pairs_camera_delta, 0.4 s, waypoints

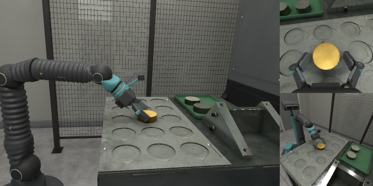R 29 84 759, 73 66 19, 2 26 -97, 96. Camera 1196, 4 -96 -26

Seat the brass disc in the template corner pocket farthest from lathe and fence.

position x=+0 y=+0 z=+0 grip=-40
